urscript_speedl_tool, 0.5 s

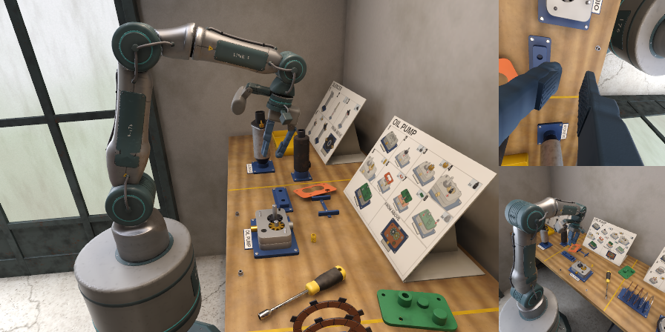R 28 357 865, -28 96 2, -96 -28 6, 25. Base. Camera 569, -3 42 91, 100 7 0

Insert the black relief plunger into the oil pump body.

speedl(in_tool([-0.259, 0.017, -0.070, -0.07, -0.14, 0.43]), a=5)
rq_move(184)
set_base([0.000, 0.000, 0.000])
